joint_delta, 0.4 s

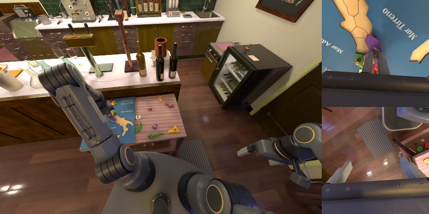R joints -5 -21 -16 126 -27 73 -2, 236 -329 287, 0 0 -100, 0 100 0, 110. L joints 36 36 -16 97 -7 34 12, 347 522 47, 0 0 -100, -82 57 0, 10. Torso joints 494. Base. Camera 42 21 766, 56 16 -81, 28 -96 0

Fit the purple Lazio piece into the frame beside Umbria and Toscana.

L501505501500499495497496 B500500500
